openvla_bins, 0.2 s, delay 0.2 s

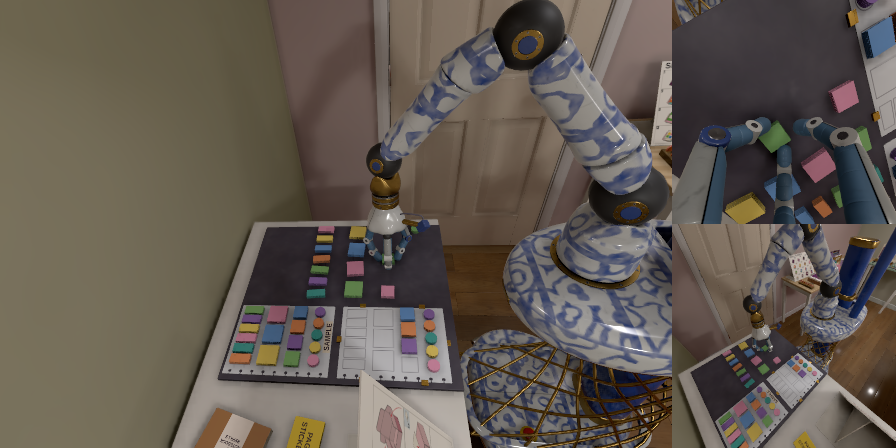R 125 84 911, 10 86 50, -90 29 -32, 31, tips 0 -26 146, 18 10 146, -20 12 146. Base. Camera 715, -11 -73 -68

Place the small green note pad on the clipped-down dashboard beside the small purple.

128 127 128 128 128 128 46 128 128 128 128 128 128 128 128 128 128 128 128
